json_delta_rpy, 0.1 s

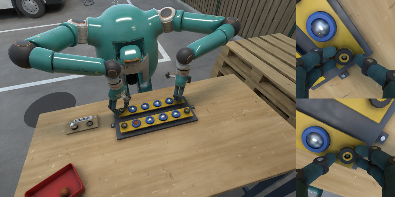R 366 -104 908, 0 -1 -100, 49 -87 1, 30, tips 0 -24 145, 12 23 147, -12 23 146. L 364 206 908, 0 0 -100, -77 64 0, 27, tips 0 22 145, 12 -22 146, -12 -22 145. Base. Camera 924 -73 1493, -70 14 -70, 24 97 -5

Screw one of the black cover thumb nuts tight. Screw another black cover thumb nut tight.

{"right": {"position": {"x": -0.5, "y": -0.1, "z": 1.1}, "rotation": {"roll": 0.0, "pitch": 0.0, "yaw": 12.9}, "grip": 0.25}, "left": {"position": {"x": -0.2, "y": -0.5, "z": 2.1}, "rotation": {"roll": 0.0, "pitch": 0.0, "yaw": 12.6}, "grip": 0.24, "thumb": {"thumb_x": 0.0, "thumb_y": 1.0, "thumb_z": 0.0}, "index": {"index_x": 0.0, "index_y": -1.8, "index_z": 0.2}, "middle": {"middle_x": 0.0, "middle_y": -1.0, "middle_z": -0.1}}}
